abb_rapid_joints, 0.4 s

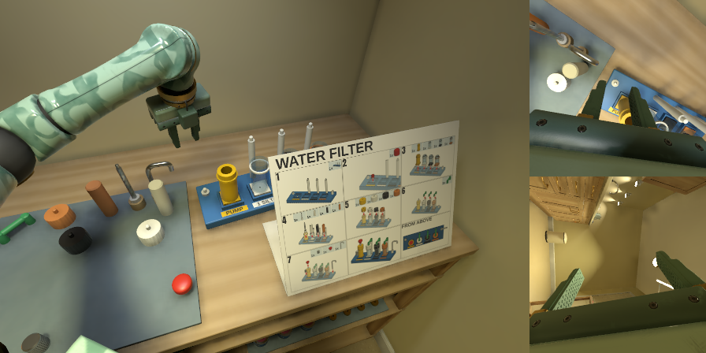R joints 5 21 -120 34 -64 108 -150, -191 -203 744, -79 54 29, 0 -47 88, 110. L joints 71 51 -56 97 113 -137 -37, 518 353 1071, 15 21 -97, 82 -57 1, 36. Torso joints 385. Base. Camera 127 27 1425, 67 23 -71, 33 -94 0
T_ROB_R: MoveAbsJ [5.3,21.4,-119.8,33.7,-63.9,108.4,-149.6], vmax, fine, tool0;
T_ROB_R: g_MoveTo 110.0;
T_ROB_L: MoveAbsJ [71.3,50.8,-55.5,97.5,113.0,-136.9,-37.3], vmax, fine, tool0;
T_ROB_L: g_MoveTo 35.5;
Set_torso [385.3];
Set_base [0.0,0.0,0.0];

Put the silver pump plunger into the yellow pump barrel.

T_ROB_L: MoveAbsJ [69.3,67.6,-56.3,97.7,119.7,-131.6,-24.3], vmax, fine, tool0;
